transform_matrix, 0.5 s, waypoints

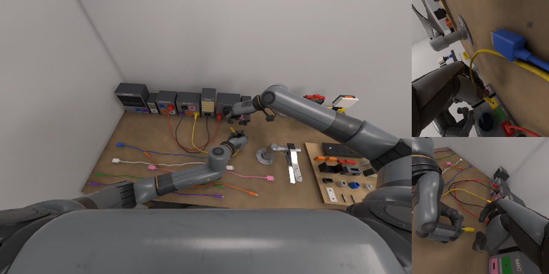R 532 -146 907, -2 7 -100, 27 96 6, 12, tips 18 26 107, 26 66 109, 6 44 74, -13 40 66. L 498 -146 870, 95 0 -32, 4 99 12, 0, tips 27 -40 123, 24 -51 118, 6 -35 76, -12 -33 68. Base. Head 0 58. Camera 120 0 1441, 53 0 -85, 0 -100 0
right matrix: -0.962 0.274 -0.019 0.532 0.272 0.960 0.065 -0.146 0.036 0.057 -0.998 0.907; gripper: 0.012; thumb: 0.018 0.026 0.107; index: 0.026 0.066 0.109; middle: 0.006 0.044 0.074; ring: -0.013 0.040 0.066
left matrix: -0.318 0.039 0.947 0.498 0.127 0.992 0.002 -0.146 -0.940 0.121 -0.320 0.870; gripper: 0.000; thumb: 0.027 -0.040 0.123; index: 0.024 -0.051 0.118; middle: 0.006 -0.035 0.076; ring: -0.012 -0.033 0.068
base: 0.000 0.000 0.000
head: -0.001 1.014

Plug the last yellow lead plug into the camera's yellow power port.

right matrix: -0.972 0.234 -0.015 0.531 0.232 0.971 0.062 -0.135 0.029 0.057 -0.998 0.877; thumb: 0.017 0.026 0.108; index: 0.026 0.067 0.109; middle: 0.006 0.044 0.075
left matrix: -0.317 0.039 0.947 0.498 0.128 0.992 0.002 -0.146 -0.940 0.122 -0.320 0.870; thumb: 0.026 -0.046 0.121; index: 0.024 -0.046 0.115; ring: -0.013 -0.033 0.067
base: 0.000 0.000 -0.001
